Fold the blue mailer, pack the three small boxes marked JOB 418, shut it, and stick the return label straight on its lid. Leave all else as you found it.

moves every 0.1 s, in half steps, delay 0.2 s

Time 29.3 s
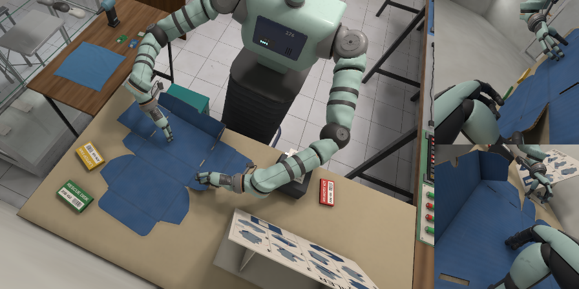C562 R468724379504600501560498420078t512494604i518584606m502586604e456689467 L507717325443582506582557492031t515491591i513431592m505464562e611679355

L480476516502504514500t499500500e483526517
L473478518e480512511
L468482519501500499500t500501500e479502507
L463488522500498494500
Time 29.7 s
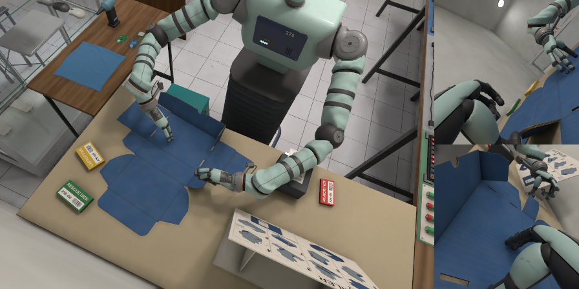C562 R468724379504600501560498420078t513494604i518584606m502586604e456689467 L504712327434575509574566490030t513490591i513431592m505464562e610686358

L450492528499496493500
L437500535499498490500t501503501
L434514538499496484500t502504501
L438528531498494477500t502508502
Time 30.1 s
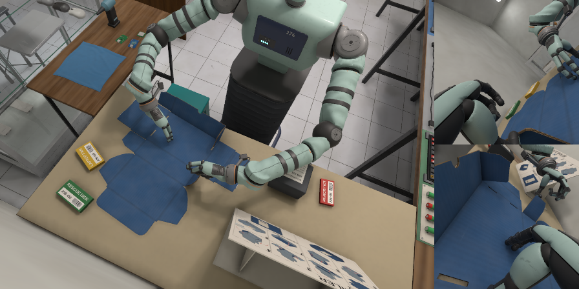C562 R468724379504600501560498420078t513494604i518584606m502585604e456689467 L497707331438578507578562491027t512487590i513431592m505464562e606683357

L448520524498494474500t501505501
L460522522498492472500t501503500
L464528520497492470500t500502500
L468534516494494470500t500500499
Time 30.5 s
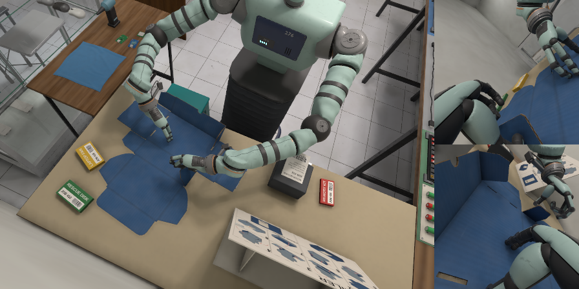C562 R468724379505600501560498420079t514493604i518584606m503585604e456689467 L485713337453588504588547494033t514493592i513431592m505464562e594676359

L473544515492494472500
L478548512491494476500t499499500
L487530507493498487500t499499500
L500506500t499499500
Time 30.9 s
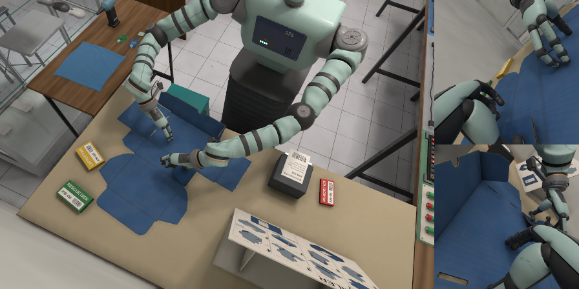C562 R468724379504600501560498420079t514494604i518584606m503586604e456689467 L479722341473596498596527497033t514493591i513431592m505464562e580670365

L514476492501500504500t500498500e528482471
L532442481504500507500
L552432473505502509500
L562436466505502509500
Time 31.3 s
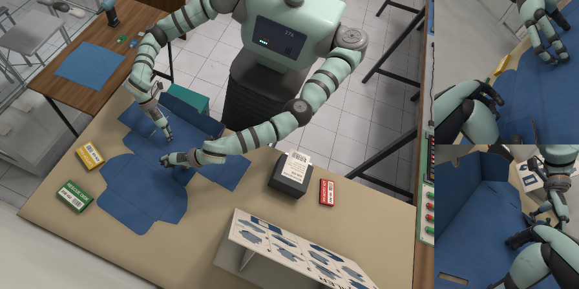C562 R468724379505600501560498420079t514494604i518584606m503586604e456689467 L480720340476597496597524497032t513492591i513431592m505464562e577668367

L567442464504502507500
L566450465503502506500
L542470477
L514488492
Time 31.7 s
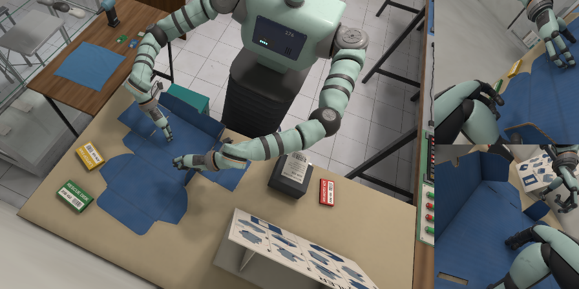C562 R468724379504600501560498420079t514494604i518584606m503586604e456689467 L493707332471596499596529497031t513491591i513431592m505464562e594661355

hold
L501498501
hold
L508498500501500499500
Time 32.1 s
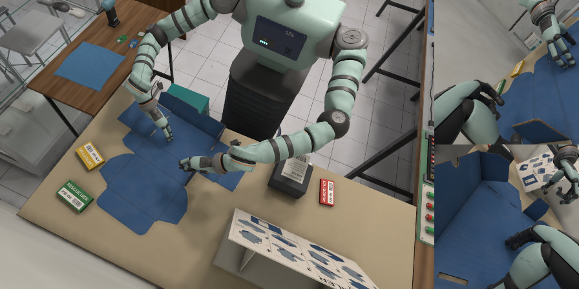C562 R468724379505600501560498420079t514494604i518584606m503586604e456689467 L496704330470595500595530496031t513491591i513431592m505464562e599660353

L541502502506502497500e536490488
L578504506511502495500e571488479
L595504510513502493500e584492481
L597506510512502492500
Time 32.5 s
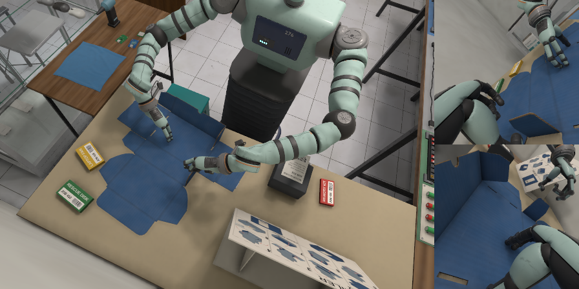C562 R468724379505600501560498420079t514494604i518584606m503586604e456689467 L502705331471596503596529497031t513491591i513431592m505464562e603658351

L596508508512504492500
L589516507513504493500
L571544496
L550570489
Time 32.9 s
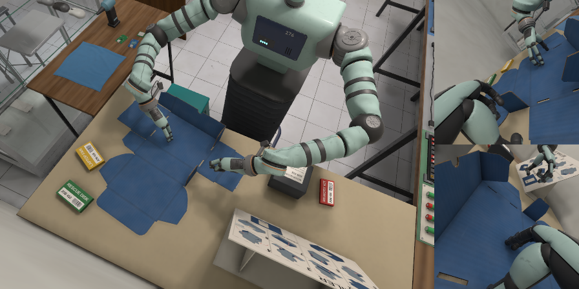C562 R468724379504600501560498420079t514494604i518584606m503586604e456689467 L524707333477597511597524497031t513491591i513431592m505464562e622657348

L536574488e515544507
L524562491501500499500
L513548496
L501534501
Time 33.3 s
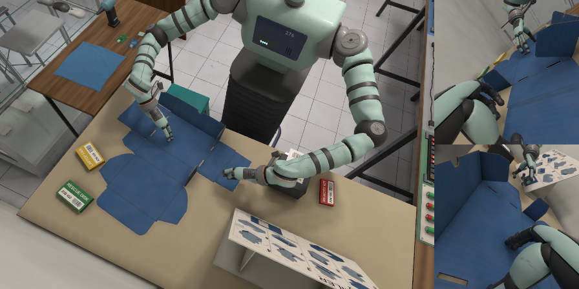C562 R468724379504600501560498420079t514493604i518584606m503585604e456689467 L534721331478596514597523497031t513491591i513431592m505464562e631665349

L491516505
L487508510
L487504507501502501500
L493500504501502504500
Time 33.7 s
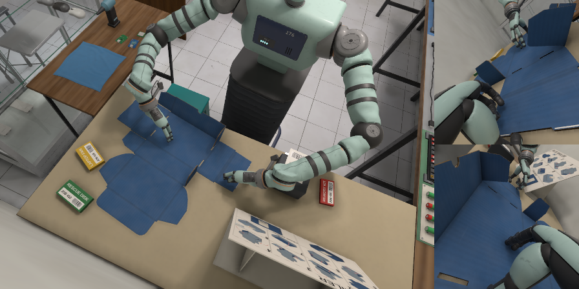C562 R468724379504600501560498420079t513493604i518584606m502585604e456689467 L534726331478597514597522498031t512491591i513431592m505464562e630669350

L494494503503500506500
L494488503504500507500
L496478504511502517500
L497468506515504527500
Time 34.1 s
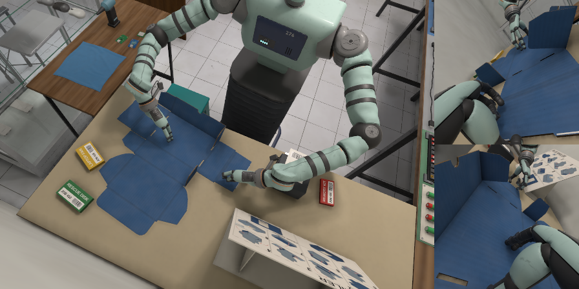C562 R468724379504600501560498420079t514493604i518584606m503585604e456689467 L533725332476596515597524497033t512493592i513431592m505464562e630670350

L494466506518506533500t502497499
L490468507516506534500e502560523
L486470511515504530500t503496499e495558524
L481472512513502526500t503496499e490550521
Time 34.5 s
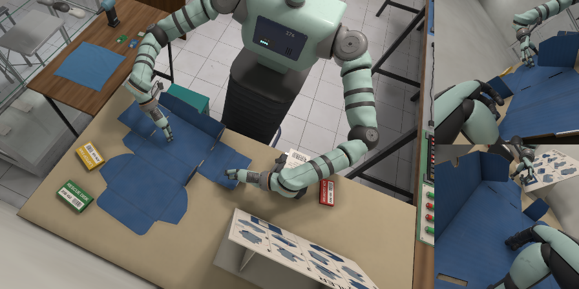C562 R468724379504600501560498420079t514493604i518584606m502585604e456689467 L533719332459587527590543497033t511493592i513431592m505464562e633677353

L475474518511502520500e483544519
L470478520508502517500e478540518
L464484523505502514500e474536516
L463488524507502513500e473534518
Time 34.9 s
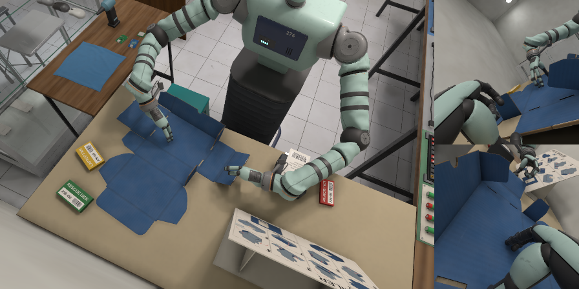C562 R468724378504600501560498420078t513493604i518584606m502584604e456689467 L530712334446577535582558499030t513490591i513431592m505464562e632686357

L470476520507504519500e473534520
L480454514505506526500t500502500e474532519
L477444519499508520500e474514508
L465440527496506510500
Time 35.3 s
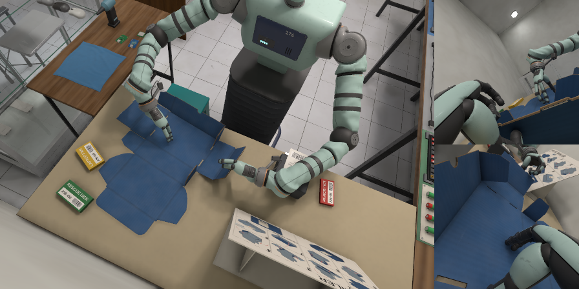C562 R468724379505600501560498420078t514494604i518584606m503584604e456689467 L524706338438568540574567500030t514489591i513431592m505464562e627693360

L452444534494506506500t500501500
L447454537494506506500
L441466539494508506500t499501500
L440474541493508504500
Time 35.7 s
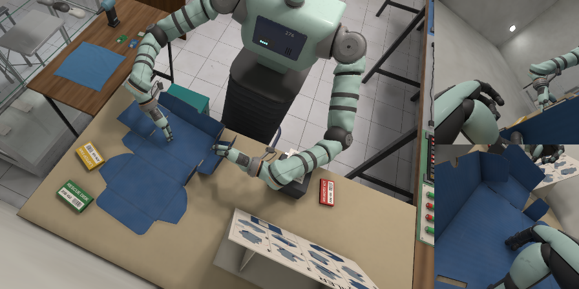C562 R468724379504600501560498420078t513494604i518584606m503585604e456689467 L516694345435564541568573494031t514491591i513431592m505464562e621693360

L438484542493508504500
L442492541493506504500
L464496526494504503500
L496498504
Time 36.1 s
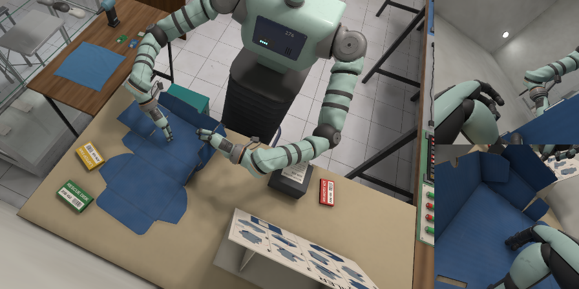C562 R468724379504600501560498420078t513494604i518584606m503585604e456689467 L502690354436564542565574486032t513491591i513431592m505464562e610691361

L537500476493500490500e532480481
L573502452488500481500e562464466
L589510443486500477500
L591518444485500476500
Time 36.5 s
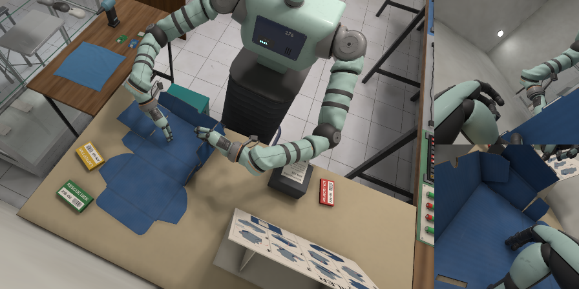C562 R468724379504600501560498420078t513494604i518584606m503585604e456689467 L505690352439569539568570481032t513491591i513431592m505464562e610689360

L589522446484500474500
L582520450485500473500
L550512469491500481500
hold
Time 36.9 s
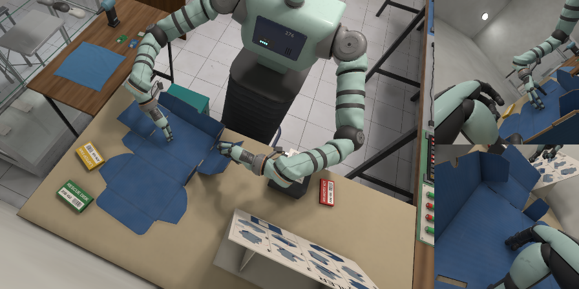C562 R468724379504600501560498420078t513494604i518584606m503585604e456689467 L525695340453583529580554474032t513491591i513431592m505464562e624682354

L501500499
hold
L500498500
Lt501501503i500497504m500500503
Lt502506509i501491510m499498517
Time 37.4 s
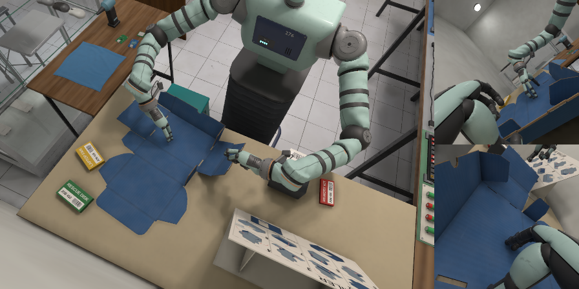C562 R468724379504600501560498420078t513494604i518584606m503585604e456689467 L529696337458587527583549472032t513491591i513431592m505464562e628679353

Lt500512512i503485512m498481535
Lt498516509i504487508m498454537
Lt500512504i504491502m499455524
Lt500507500m500470508
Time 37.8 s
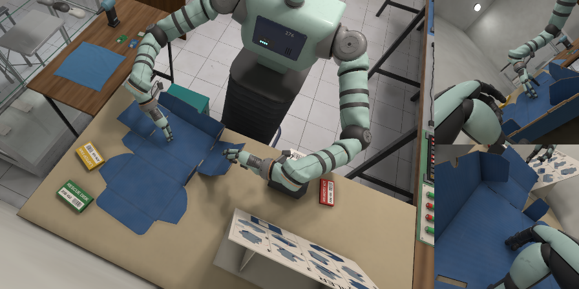C562 R468724379504600501560498420078t513494604i518584606m503585604e456689467 L529696337458587527583549472052t514500602i515416604m504455591e628679353

Lm500484500
hold
R501508504 L499496501500500497500
R501474504506502500500 L490486512502498484500
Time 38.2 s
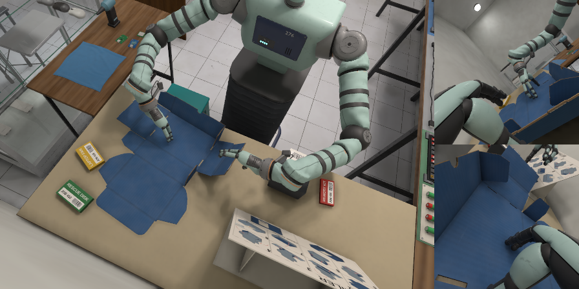C562 R468724379504600501560498420078t513494604i518584606m503585604e456689467 L529696337458587527583549472081t513510603i518411604m503413606e628679353

R501434507504508499500 L482472525505496470500
R502404514499514496500t500499500m501499500 L481466532505494465500
R501404524496520493500m500498500 L481464535504492463500
R493422539496526493500 L481464535504494463500
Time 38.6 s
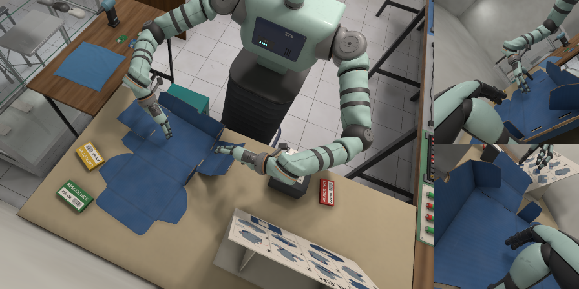C562 R468715379505600502556499417079t513494604i518584606m503587605e454685468 L527693340471591529590536475081t513510603i518411604m503411605e626673351

R484440556496530493500 L478468532504494466500
R477458572494530494500e491474589 L465480536499494473500
R475472581494530497500e499476600 L449490543493496481500
R481486584494526497500e507476603 L431504549486498491500
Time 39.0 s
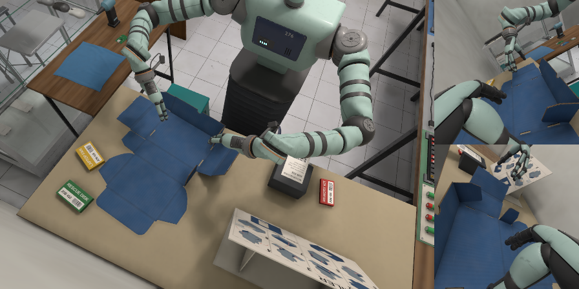C562 R465699389510599497538493408079t513493604i518584606m503585605e449676479 L522686347494595530597512481081t513510603i518411604m503411605e617660348

R491502586494520497500e517482602 L419516552479498498500
R502518589496514498500e529498600 L419530552479498501500
R509528582496510498500 L422544549483500502500
R509520550 L428558546486500502500e430516531
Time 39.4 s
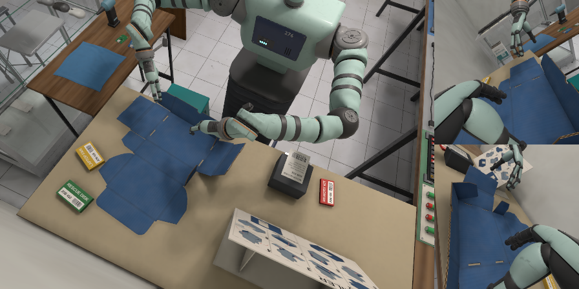C562 R462698408511599490520488403079t513493604i518584606m503585605e451671503 L506689358501598518598503482081t513510603i518411604m503411605e603654351

R504506518 L434568544487498501500
L441576539489500500500
L448582535492500500500
R503498500 L461590529
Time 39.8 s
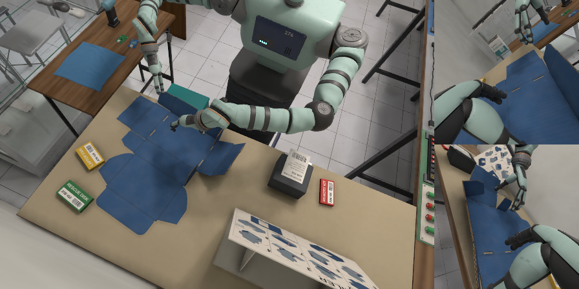C562 R463701417511599488517486402079t513493604i518584606m503585605e456672516 L490703367501600508598500482081t513510603i518411604m503411605e588657357

L475590521
L490564510
L500534503
L504520502
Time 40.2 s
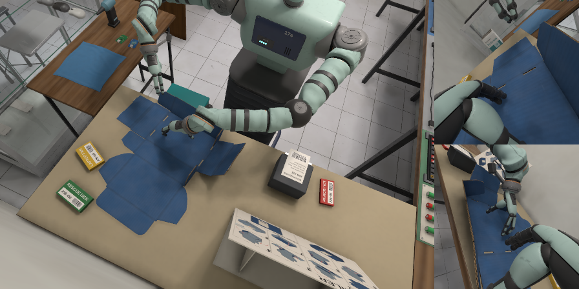C562 R463702417511599488517486402079t513493604i518584606m503585605e456672516 L482722373502600506598499482081t513510603i518411604m503411605e577667367

L504522502
hold
L503518500
L503518500m501501502
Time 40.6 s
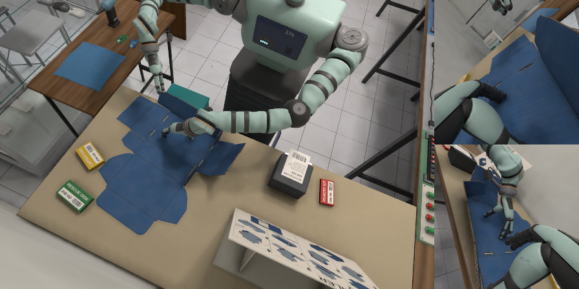C562 R464701417511599488517486402079t513493604i518584606m503585605e456672516 L482724373499600505598502482081t513511603i518411604m503410604e577670368

hold
Lt499499500
Lm501500503
R499498499
R497500497
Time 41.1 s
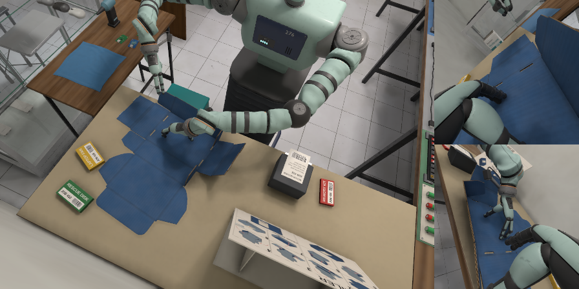C562 R463702417511599488517486402079t513493604i518584606m503585605e456673516 L482724373498600505598503482081t513511603i518411604m503410604e577671368

hold
R499498499 Lt499498501
hold
hold
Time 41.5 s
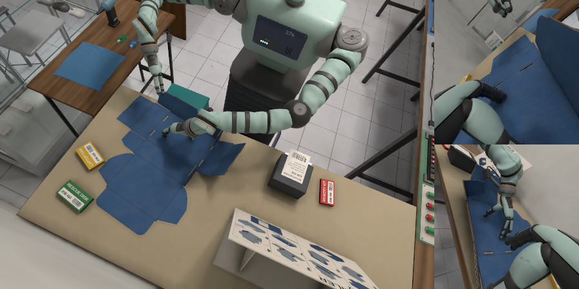C562 R463702416511599488517486402079t513493604i518584606m503585605e456673515 L482724373497600505598504482081t513511603i518411604m504410605e577671368

Rm500499500
Rt499499500i498502499m500488499
Rt500498499i497503498m500468488
Rt500497499i496505498m501457469
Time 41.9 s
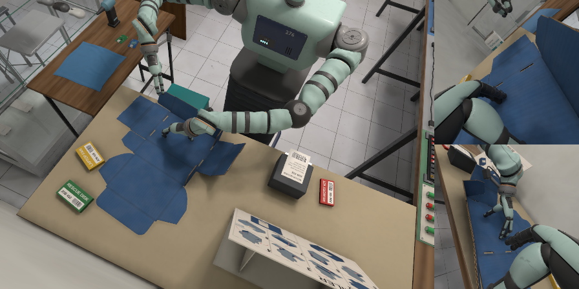C562 R463702416511599488517486402078t513493604i518584606m503584605e456673515 L482724373497600505598504483081t513511603i518411604m504410605e577671368

Rm502467461
Ri498504498 Lt498498500m500499502
Rt500499500
Rm500499495
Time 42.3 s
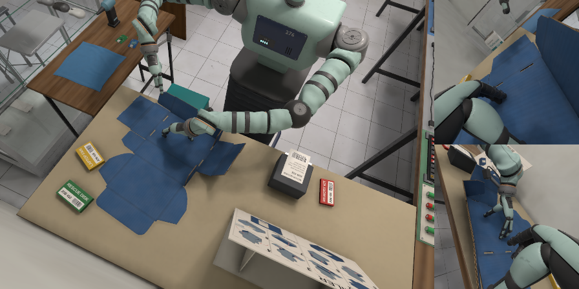C562 R463702416511599488517486402060t513491604i514587605m505539571e456673515 L482724373497600505598504483081t513511603i518411604m504411605e577671368

Rt500499500
R499500499t500502500i500498500
R506512494t500507501i500493497
R514524489t500511498i500490490 Lt499498500
R519530488t500512494i500491488 Lt499497500
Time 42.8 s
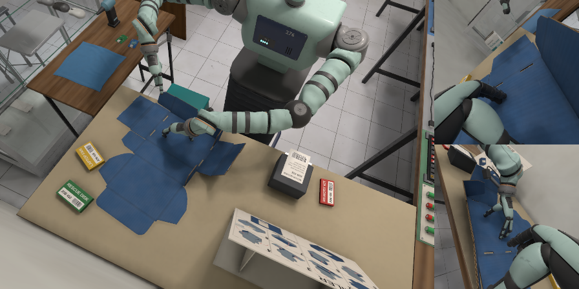C562 R463702416511599488517486402058t513490603i513584605m505537562e456673515 L482724373497600505598504482081t513511603i518411604m503410605e578671368

R519532488t500510492
R519532488i499497494 Lt499497500
R517530489 Lt499495501
R512518492 Lt500495501
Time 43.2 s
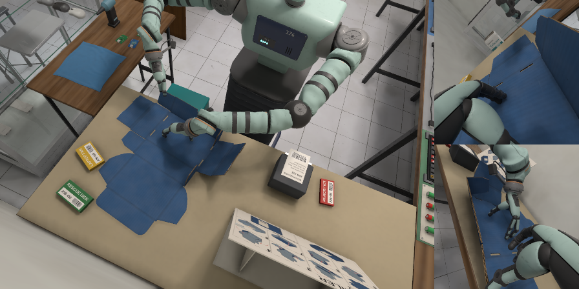C562 R467708414511599488517486402032t509510603i513572595m505537562e456677514 L482724373497600505598504482081t513510603i518411604m504410605e578671368

Rt500496492
Rt500501494 Lt500496501m500500501
Rt500501500i500497500
R497500500t500499499i500501500
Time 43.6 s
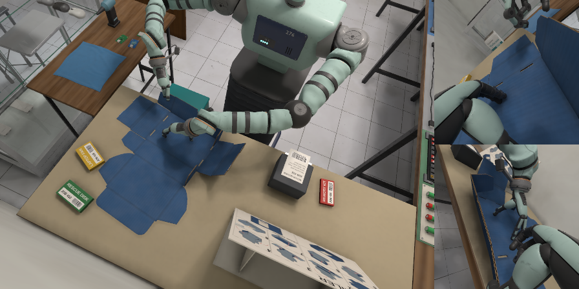C562 R470712412511599488517486402034t513506596i513570592m505537562e457680512 L482724372497600505598503482081t513509603i518411604m504410605e577671368

Rt500501499i500499500
R499502499t500502497i500501500
R496526493
R491554484
R481534471500498500500 Lt501496501m500501502
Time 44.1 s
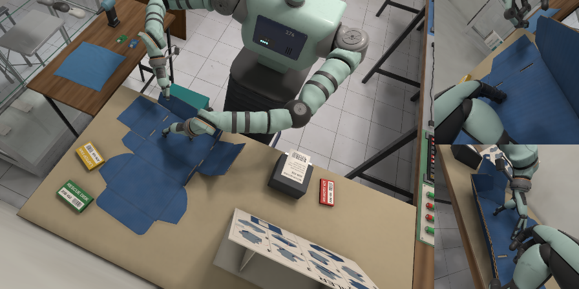C562 R470713412511599488517486402032t513508593i513569592m505537562e457680512 L482724373498600505598503482081t512509603i518411604m504410605e577671368

R473492457500494500500e487510454
R475472447500488500500t499500500
R485472443500484500500
R503474442499480501500t499500499
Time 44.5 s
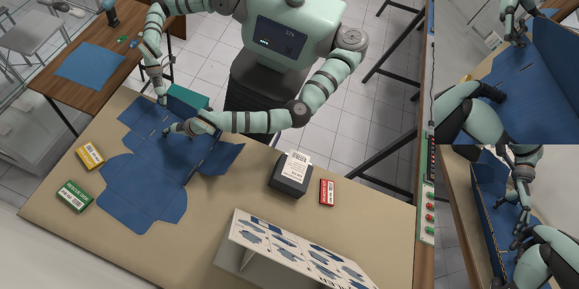C562 R466718406511599488519486403031t513509592i513569592m505537562e457686506 L482724373498600505598503482081t512509603i518411604m503410605e577671368

R518478444499476501500t499500499
R538484456500474500500
R552488467500472500500t500500499
R558496483501470501500 Lm499500501
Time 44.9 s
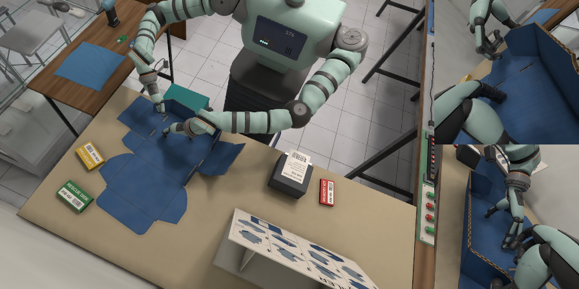C562 R466713394513599490534486407032t512509591i513569592m505537562e453685490 L482724373498600505598503482081t513509603i518411604m504410605e577671368

R562504496504470502500
R559512507504474502500
R553516516504476502500t501500500 Lt501497501
R545520521504478502500
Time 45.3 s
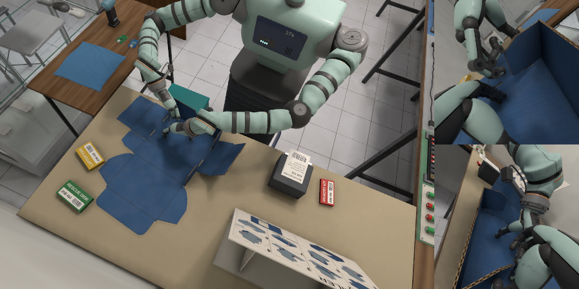C562 R479713390513599495554488417032t512509591i513569592m505537562e453686481 L482724373498600505598503482081t513509603i518411604m503410605e577671368

R535520522501482501500 Lt502497501
R521514516501488501500e508514503
R507504504501496499500t502501500 Lt502497500
R476488487500512497500 Lm500501502
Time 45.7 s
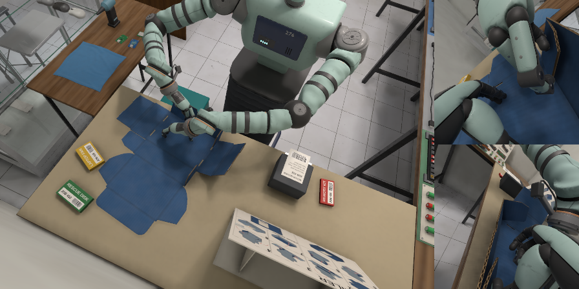C562 R489717394512599499567491426032t512509591i513569592m505537562e454688480 L482724373498600505598503482081t513509603i518411604m503410605e577671368

R447472470497526497500
R433468478494534497500
R431474500493534496500
R448484533494534497500t499499500
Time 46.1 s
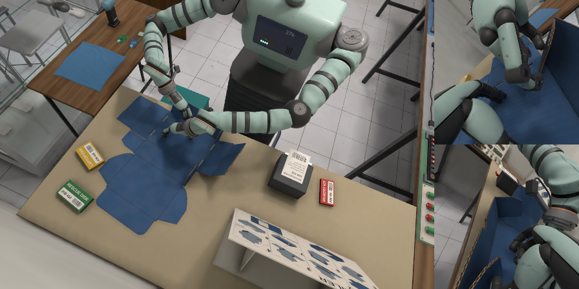C562 R484715392513599498561490422031t514510591i513569592m505537562e454688480 L482724372498600505598503482081t513508603i518411604m504410605e577671368

R473494562499532499500
R507510571500526500500e510494589
R535524563497522500500e522512578
R539528524493516498500
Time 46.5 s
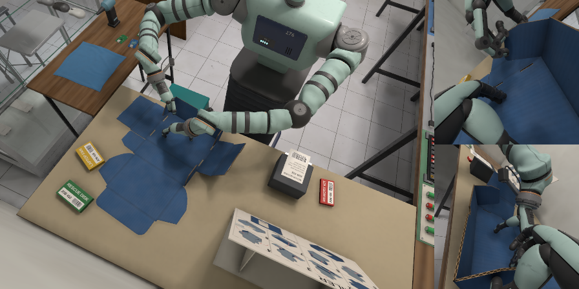C562 R474711398513599491539486409031t513509591i513569592m505537562e453684493 L482724372498600505598503482081t513508603i518411604m504410605e577671368

R529524475490510495500
R506504451493504496500
R483480453
R471472486504492502500
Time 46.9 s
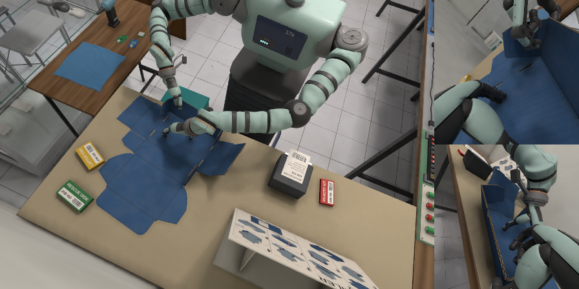C562 R481716403513598484527481406032t513509591i513569592m505537562e458689502 L482724373498600505598503482081t513508603i518411604m503410605e577671368

R464474523510484504500
R461480512508476503500t499501500e485470490 Lm499502501
R460486478503472500500e490494454
R460486455499472499500e492502436
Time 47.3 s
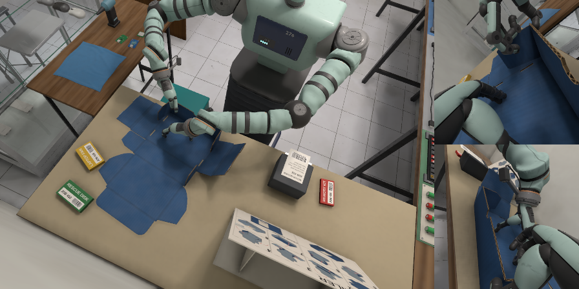C562 R476712400513598487532484407032t513508591i513569592m505537562e454684498 L482724372498600505598503482081t514508603i518411604m504410605e577671368

R462484451496472498500e493502432
R475488468497480500500
hold
hold
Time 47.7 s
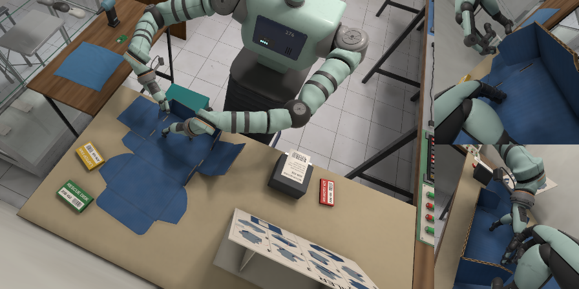C562 R467709393516598490552483416031t512509591i513569592m505537562e452684486 L482724373498600505598503482081t513508603i518411604m503410605e577671368

R499500501 Lm499502502
hold
hold
Lm500502503
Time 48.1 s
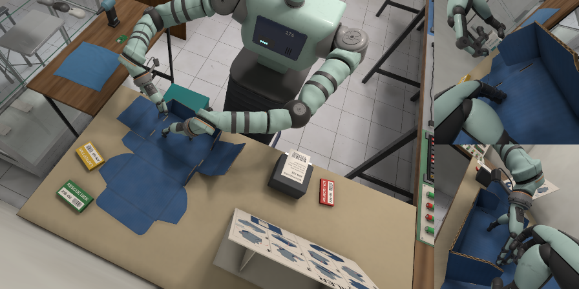C562 R466708391516598490554483418031t512509591i513569592m505537562e452684484 L482724373498600505598503482081t513508603i518411604m503410605e577671368

hold
hold
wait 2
R460502478492506500500
R422504456483512500500
